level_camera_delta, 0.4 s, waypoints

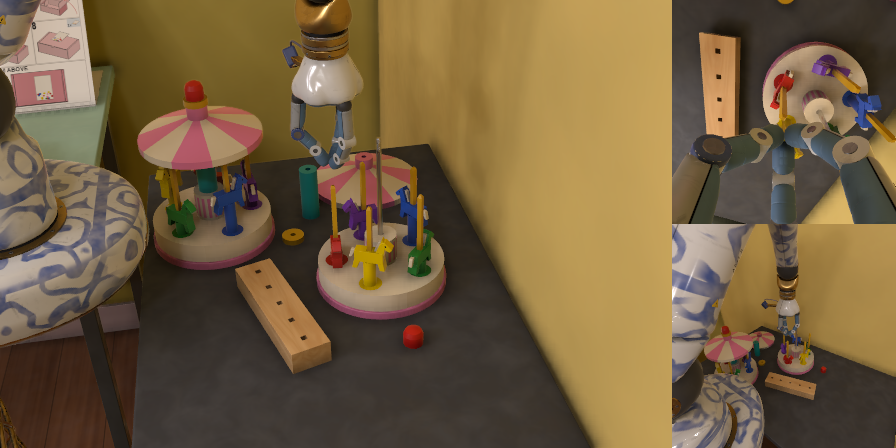R -31 548 1009, 0 100 0, 100 0 6, 2, tips 0 -9 146, 8 5 147, -9 5 147. Base. Camera 759, -2 55 84, 100 4 0

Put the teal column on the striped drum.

R504501546500523500542t500478500i518510499m482511500 B500500500
